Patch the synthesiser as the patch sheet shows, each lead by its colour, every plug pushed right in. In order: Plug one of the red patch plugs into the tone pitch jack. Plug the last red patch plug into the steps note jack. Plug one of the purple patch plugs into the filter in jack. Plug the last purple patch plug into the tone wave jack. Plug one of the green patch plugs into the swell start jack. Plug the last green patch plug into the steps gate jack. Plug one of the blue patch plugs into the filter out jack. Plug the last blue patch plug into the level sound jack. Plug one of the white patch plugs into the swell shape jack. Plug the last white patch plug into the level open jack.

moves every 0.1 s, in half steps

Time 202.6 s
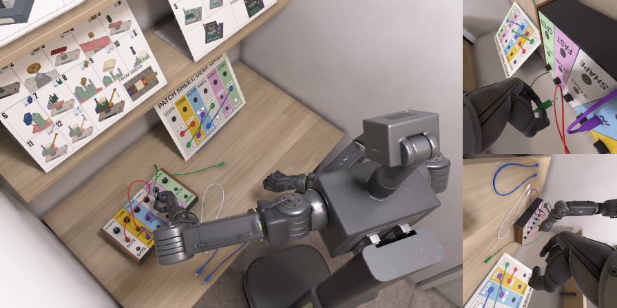C559 R550804409442536573421497439012t514522590i514557592m506537562r491533556l482533550e651767435 L447817388408533520478500402000t516471590i515453592m506462553r491465547l482465542e476733323

hold
hold
hold
hold
L501504498
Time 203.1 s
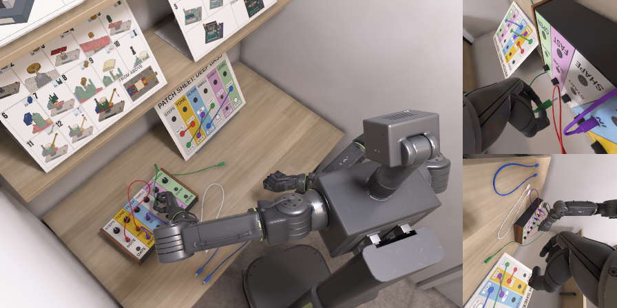C559 R551804409442536573421497439012t514522590i514557592m506537562r491533556l482533550e651767435 L446818388408533520479500402000t516471590i515453592m506462553r491465547l482465542e476734324

L501514498497500501500
L501524498495500502500
L501532498493500501500
L503528499
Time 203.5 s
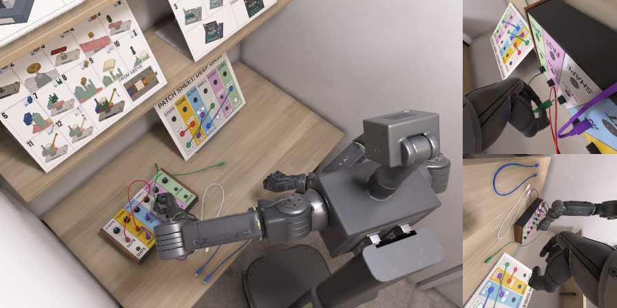C559 R551803409442536573421497439012t514522590i514557592m506537562r491533556l482533550e651767435 L446820388408533520479498402000t516471590i515453592m506462553r491465547l482465542e476736327

L503522497497500501500e502518512
hold
hold
hold
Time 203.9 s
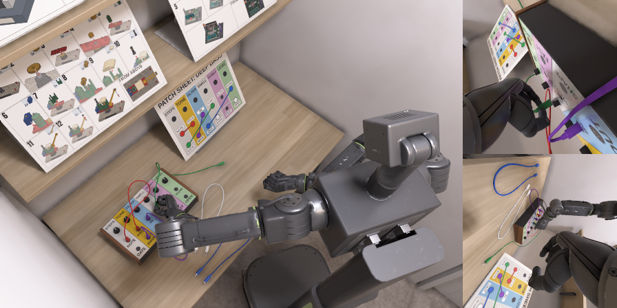C559 R551804409442536573421497439012t514522590i514557592m506537562r491533556l482533550e651767435 L446824388408533519479496402000t516471590i515453592m506462553r491465547l482465542e476738328

hold
hold
L502502501
L501504503
L501508503
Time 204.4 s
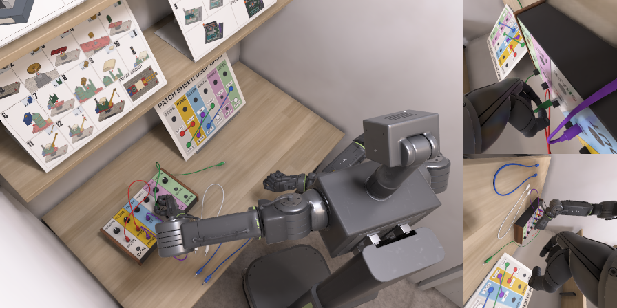C559 R551804409442536573421497439012t514522590i514557592m506537562r491533556l482533550e651767435 L446825388408533519479496402000t516471590i515453592m506462553r491465547l482465542e476738329

L502508501e502514505
L503510499e503514503
L502508496
hold
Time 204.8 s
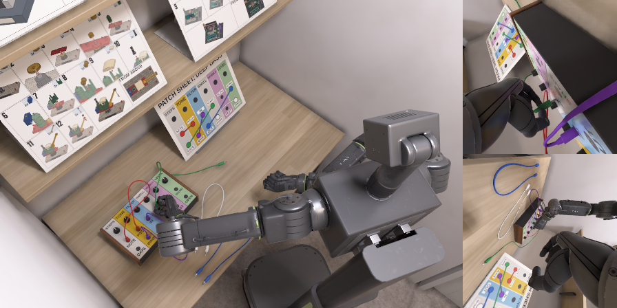C559 R551803409442536573421497439012t514522590i514557592m506537562r491533556l482533550e651767435 L446826388407533519479497402000t516471590i515453592m506462553r491465547l482465542e476740329

hold
L503502499
hold
hold
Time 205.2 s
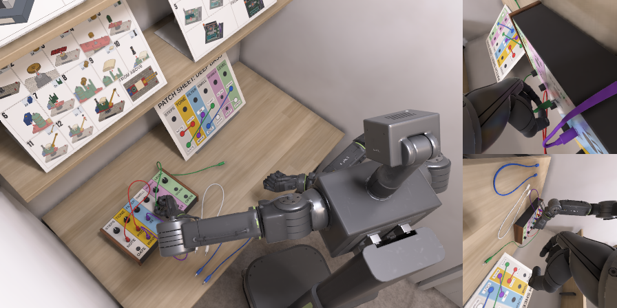C559 R551804409442536573421497439012t514522590i514557592m506537562r491533556l482533550e651767435 L446827388408533519479497402000t515471590i515453592m506462553r491465547l482465542e476740329

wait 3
L502502496
L502504496
L501506494
L501510494
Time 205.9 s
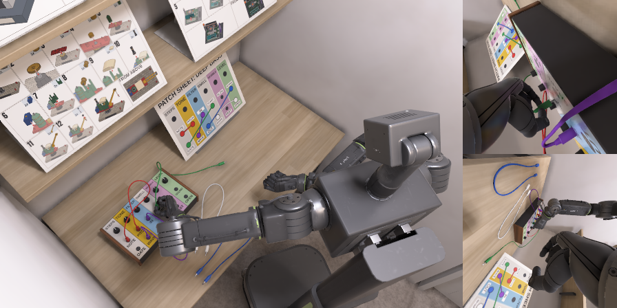C559 R551804409442536573421497439012t514522590i514557592m506537562r491533556l482533550e651767435 L446827388408533519479497402000t515471590i515453592m506462553r491465547l482465542e477740330

L499510493
L499512491
L499514491
L499518493
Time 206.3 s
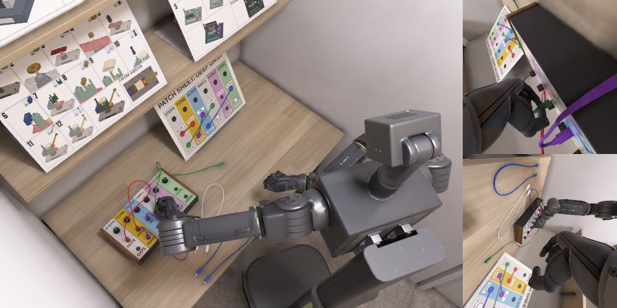C559 R551803409442536573421497439012t514522590i514557592m506537562r491533556l482533550e651767435 L446828388407533519479497402000t515470590i515453592m506462553r491465547l482465542e477741330

L499520493
L499522493
L499522493
L498520495
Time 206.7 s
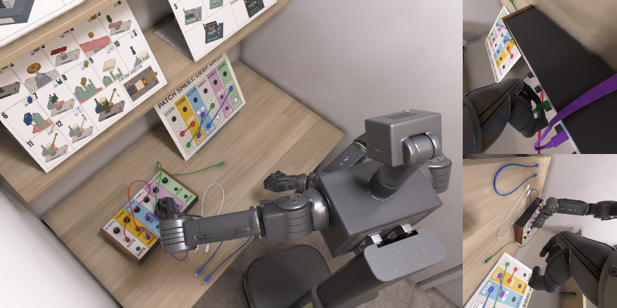C559 R551803409442536573421496439012t514522590i514557592m506537562r491533556l482533550e651767435 L446830388407533519479497402000t513470589i515452592m506462553r491465547l482465542e477743331

L496518494
L496518494497500501500
hold
L496514494
